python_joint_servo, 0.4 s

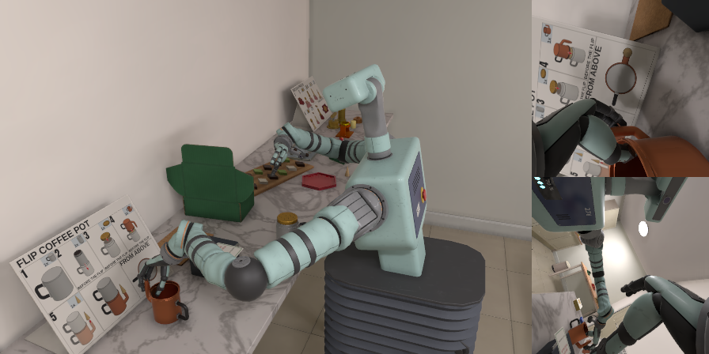R joints 53 59 -23 119 149 -57 -55, 419 -57 264, 14 75 -65, -37 64 67, 81, tips 12 -14 102, 17 91 104, 3 93 104. L joints 56 75 -49 102 61 -76 53, 595 397 62, 7 45 -89, -99 16 0, 30, tips 13 -17 104, 18 -59 105, 3 -60 105. Torso joints 173. Base. Camera -120 1182 832, 38 -83 -40, -91 -40 -3
right.servo_j([0.917, 1.022, -0.400, 2.079, 2.603, -1.003, -0.954])
right.gripper.move(0.081)
right.move_thumb(0.012, -0.014, 0.102)
right.move_index(0.017, 0.091, 0.104)
right.move_middle(0.003, 0.093, 0.104)
left.servo_j([0.970, 1.314, -0.847, 1.778, 1.057, -1.330, 0.923])
left.gripper.move(0.030)
left.move_thumb(0.013, -0.017, 0.104)
left.move_index(0.018, -0.059, 0.105)
left.move_middle(0.003, -0.060, 0.105)
torso.move(0.173)
base.move(0.000, 0.000, 0.000)

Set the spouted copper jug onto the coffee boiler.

right.servo_j([0.822, 0.938, -0.336, 2.067, 2.615, -0.966, -0.903])
right.move_thumb(0.012, -0.013, 0.102)
right.move_index(0.017, 0.092, 0.103)
left.servo_j([1.008, 1.360, -0.816, 1.817, 1.161, -1.366, 0.920])
left.gripper.move(0.015)
left.move_thumb(0.014, -0.035, 0.100)
left.move_index(0.017, -0.047, 0.102)
left.move_middle(0.003, -0.052, 0.103)
